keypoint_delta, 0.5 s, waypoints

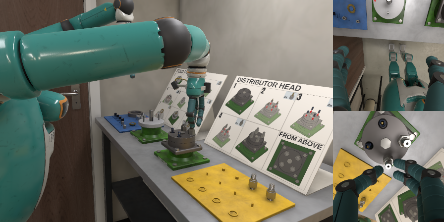R 94 223 773, 0 100 1, 38 -1 92, 16, tips 0 -17 145, 12 16 146, -12 15 146. L -154 81 942, 0 100 0, 49 0 -87, 126, tips 0 75 145, 12 -74 147, -12 -74 147. Base. Camera 355, 1 23 97, 100 -2 0

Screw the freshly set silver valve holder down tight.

R500500506535500510464500489t500499500i500500500m500500500 L500500501500499498500500498 B499500500
